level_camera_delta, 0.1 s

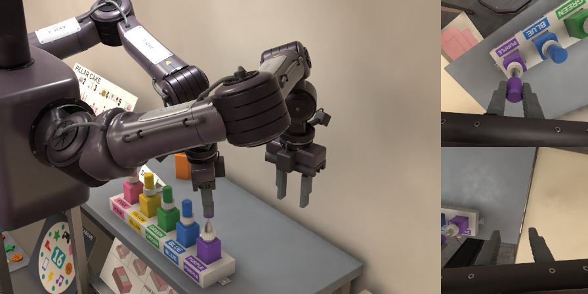R 143 673 1083, 0 100 0, 79 0 -61, 42. L -29 747 1162, 9 100 0, -2 0 100, 22. Base. Camera 920, 0 46 89, 100 0 0

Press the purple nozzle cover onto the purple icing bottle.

R500500499500500500500 L500502500500500500492 B500500500
